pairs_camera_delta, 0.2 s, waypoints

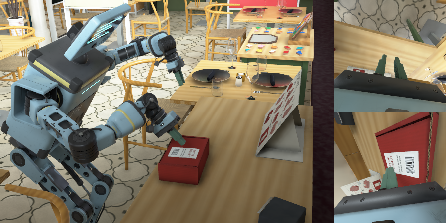R 58 120 1621, 67 73 14, -69 55 46, 0. L 73 -150 2069, 36 88 29, 30 -41 86, 22. Base. Camera 1692, -4 -91 -42

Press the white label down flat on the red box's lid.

R: position x=+41 y=+33 z=+5 rotation rx=+1.5 ry=-2.6 rz=+5.6 | L: position x=+0 y=+0 z=-1 rotation rx=-0.2 ry=+0.1 rz=-0.3 | base forward=+0 left=+0 turn_left=+0.0
